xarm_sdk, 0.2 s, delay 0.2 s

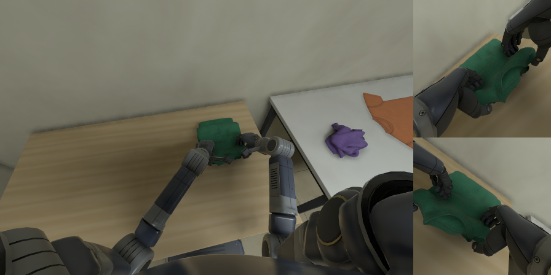R 459 -215 876, 2 16 -99, 98 18 5, 57, tips 15 11 124, 21 85 124, 4 81 125, -12 80 122, -27 83 109. L 441 -68 876, 3 -16 -99, -98 19 -6, 54, tips 15 -12 124, 21 -81 125, 4 -80 125, -12 -80 122, -28 -82 110. Base. Camera 103 -9 1548, 55 -6 -83, -11 -99 0
right.set_servo_cartesian([458.7, -214.5, 876.4, 177.2, -8.6, 100.6])
right.set_gripper_position(501)
right.move_thumb(15.1, 11.2, 123.9)
right.move_index(21.1, 84.6, 123.8)
right.move_middle(4.1, 81.0, 124.7)
right.move_ring(-12.5, 79.9, 122.1)
right.move_little(-27.2, 83.2, 108.8)
left.set_servo_cartesian([441.3, -68.1, 876.2, -176.3, -8.9, -101.5])
left.set_gripper_position(478)
left.move_thumb(14.8, -11.6, 124.2)
left.move_index(20.9, -80.8, 125.0)
left.move_middle(4.1, -80.4, 125.3)
left.move_ring(-12.4, -80.2, 121.7)
left.move_little(-27.7, -82.2, 109.5)
base.move(0.0, 0.0, 0.0)

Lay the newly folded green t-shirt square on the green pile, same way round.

right.set_servo_cartesian([451.7, -216.2, 876.9, 177.3, -8.6, 100.7])
right.set_gripper_position(468)
right.move_thumb(15.2, 12.6, 124.2)
right.move_index(21.1, 80.6, 125.8)
right.move_middle(4.3, 81.5, 124.8)
right.move_ring(-12.1, 80.8, 121.8)
right.move_little(-27.1, 83.3, 108.8)
left.set_servo_cartesian([434.5, -67.0, 875.9, -176.3, -8.8, -101.6])
left.set_gripper_position(461)
left.move_thumb(14.8, -13.6, 124.2)
left.move_index(21.0, -79.9, 124.9)
left.move_middle(3.9, -80.8, 125.4)
left.move_ring(-12.4, -80.9, 121.7)
left.move_little(-27.5, -82.6, 109.5)
base.move(0.1, 0.0, 0.0)
